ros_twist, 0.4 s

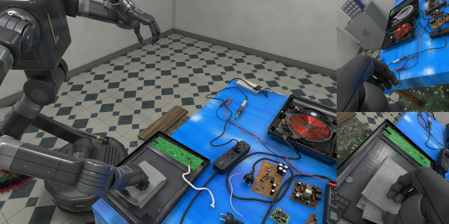R 345 -514 36, 1 0 -100, 71 71 1, 23, tips 15 27 124, 21 66 126, 4 66 125, -13 66 122, -27 68 110. L 435 -22 325, 16 -6 -98, -93 33 -17, 28, tips 15 -25 124, 21 -68 125, 4 -68 125, -12 -69 122, -28 -71 109. Camera 428 -914 667, 8 77 -63, 99 -10 0

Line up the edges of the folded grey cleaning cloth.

right_twist: {linear: {x: -0.001, y: 0.000, z: -0.001}, angular: {x: 0.00, y: 0.00, z: 0.00}}
right_gripper: {position: 0.015}
right_thumb: {thumb_x: 0.000, thumb_y: 0.012, thumb_z: 0.000}
right_index: {index_x: 0.001, index_y: -0.014, index_z: -0.001}
right_middle: {middle_x: 0.000, middle_y: -0.013, middle_z: 0.000}
right_ring: {ring_x: 0.000, ring_y: -0.013, ring_z: -0.001}
right_little: {little_x: 0.000, little_y: -0.013, little_z: 0.000}
left_twist: {linear: {x: 0.000, y: 0.000, z: 0.000}, angular: {x: 0.00, y: 0.00, z: 0.00}}
left_gripper: {position: 0.028}
left_thumb: {thumb_x: 0.000, thumb_y: 0.000, thumb_z: 0.000}
left_index: {index_x: 0.000, index_y: 0.000, index_z: 0.000}
left_middle: {middle_x: 0.000, middle_y: 0.000, middle_z: 0.000}
left_ring: {ring_x: 0.000, ring_y: 0.000, ring_z: 0.000}
left_little: {little_x: 0.000, little_y: 0.000, little_z: 0.000}
